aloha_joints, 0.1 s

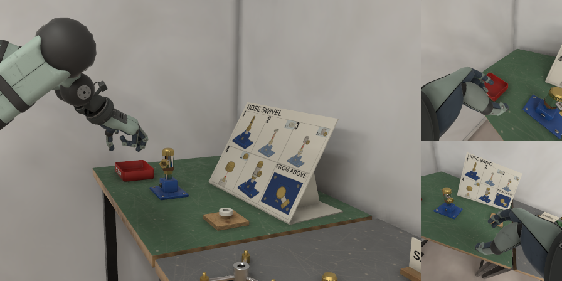R joints 134 32 69 117 69 11 34, 529 -101 213, 25 43 -87, 86 -50 0, 50, tips 13 9 105, 20 71 105, 5 71 105, -9 34 56. L joints 137 14 27 85 34 2 44, 688 188 198, 47 -40 -78, -65 -76 0, 34, tips 13 -7 105, 13 -71 105, 5 -37 63, -9 -34 55. Torso joints 696. Base. Camera -53 -1011 442, 68 71 -20, 72 -69 1
[2.383, 0.236, 0.477, 1.488, 0.592, 0.037, 0.764, 0.43, 0.013, -0.007, 0.105, 0.013, -0.071, 0.105, 0.005, -0.037, 0.063, -0.009, -0.034, 0.055, 2.338, 0.565, 1.208, 2.040, 1.199, 0.200, 0.589, 0.62, 0.013, 0.009, 0.105, 0.020, 0.071, 0.105, 0.005, 0.071, 0.105, -0.009, 0.034, 0.056, 0.696, 0.000, 0.000, 0.000]

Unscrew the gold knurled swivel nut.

[2.380, 0.236, 0.476, 1.481, 0.589, 0.033, 0.760, 0.43, 0.013, -0.007, 0.105, 0.013, -0.072, 0.105, 0.006, -0.037, 0.062, -0.009, -0.033, 0.056, 2.336, 0.562, 1.207, 2.035, 1.197, 0.200, 0.587, 0.62, 0.013, 0.008, 0.105, 0.020, 0.071, 0.105, 0.005, 0.071, 0.105, -0.009, 0.034, 0.055, 0.696, 0.002, 0.001, 0.000]
